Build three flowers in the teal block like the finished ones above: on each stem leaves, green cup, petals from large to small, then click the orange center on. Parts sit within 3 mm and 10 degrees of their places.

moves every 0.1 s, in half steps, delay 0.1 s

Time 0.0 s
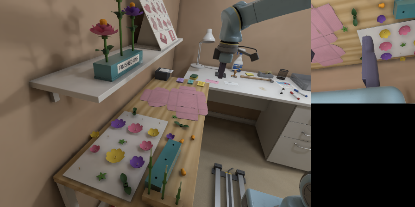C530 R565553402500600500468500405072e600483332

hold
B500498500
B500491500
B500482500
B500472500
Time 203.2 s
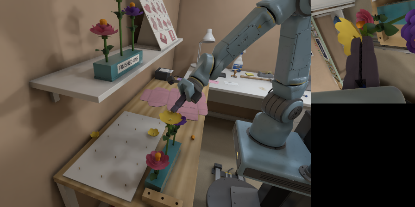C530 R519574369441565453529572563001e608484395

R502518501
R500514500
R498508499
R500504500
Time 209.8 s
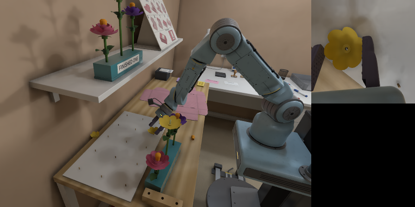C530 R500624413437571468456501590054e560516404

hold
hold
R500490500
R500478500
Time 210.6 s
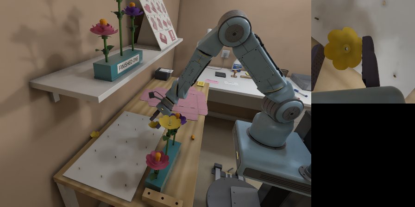C530 R501613413436570468456500590054e566509405

R525404495500492504500
R528402489502492505500
R525402477503494504500
R519410467503494504500
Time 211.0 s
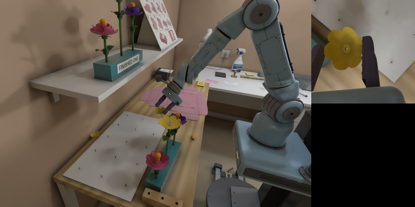C530 R507592411435568466451498587054e583495405

R511416450503492504500
R508424435504492502500
R505436422504494502500
R505448413504496502500
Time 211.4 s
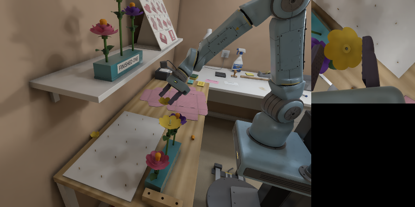C530 R510574399436568464446494584054e600487402

R506460407504496502500
R507468405504496500500
R507476410503496499500
R505484418502496501500
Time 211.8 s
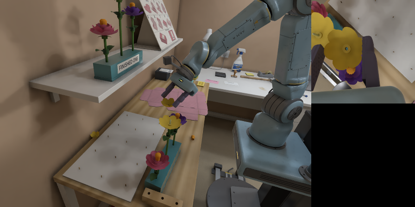C530 R511566379437569464444492582054e609484397

R503496435
R503504448500498500500
R502508470
R498510490
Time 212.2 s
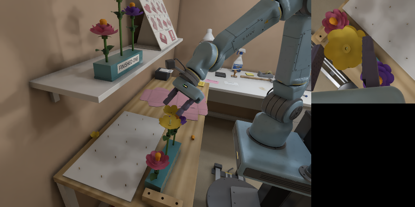C530 R512565365438569463442491581054e610483394

hold
R500502500
hold
hold
R500504500
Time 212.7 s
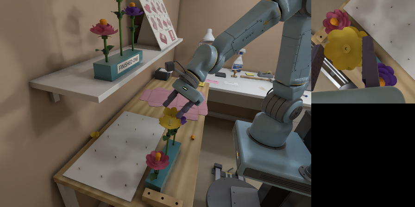C530 R512566365438569463442491581054e609484393

R502510501
R501512503
R499512502
R500512500
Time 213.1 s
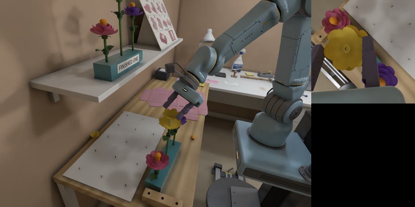C530 R512568365437569463442491581054e608484393

R500512500
R499516502
R498520504
R499518502
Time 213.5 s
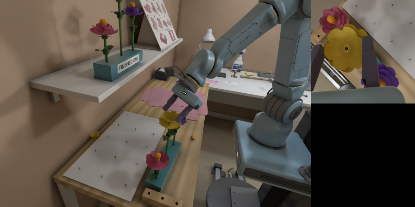C530 R512571365437569463442491581054e606485393

R499510502
hold
hold
hold
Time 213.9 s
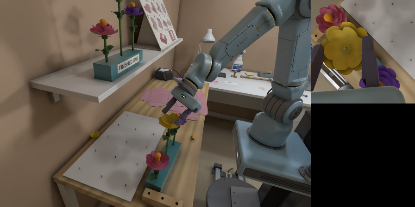C530 R512573366437569463442491581054e605485392

R500500500500500500504
hold
hold
hold
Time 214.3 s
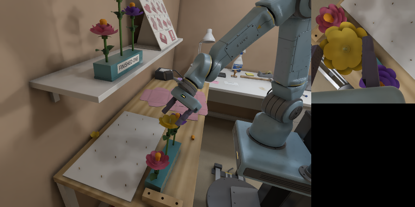C530 R512573366437569463442491581058e605485392

R500500500500500500509
hold
hold
hold
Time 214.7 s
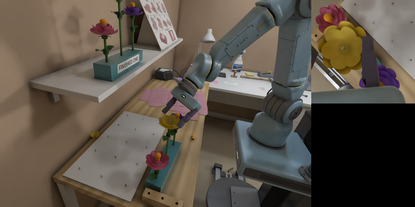C530 R512573366437569463442491581067e605485392

R501498503
R503494508
R509486513
R519476516
R530466521500502500500
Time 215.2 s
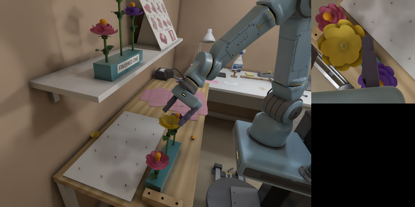C530 R513572367437569463442491581067e606485393

R535462528501504498500
R532466538502506496480
R526476546503508495500
R510492556504514493500
